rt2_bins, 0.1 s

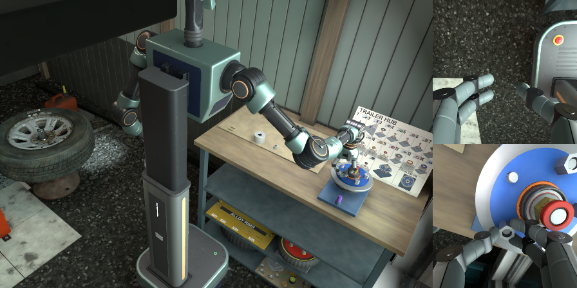R 417 -574 985, 3 -8 -100, 46 -88 8, 10, tips 0 -14 145, 12 15 147, -12 12 147. L 105 330 659, -2 12 -99, -8 -99 -12, 30, tips 0 24 145, 12 -23 147, -12 -23 147. Base. Camera -887 -794 2028, 64 45 -62, 61 -79 6

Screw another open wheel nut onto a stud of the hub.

0 129 128 128 127 128 84 255 128 128 128 128 128 128 128 128 128 128 128 128 128 128 128 195 128 128 128 128 128 128 128 128 128 128 128 128
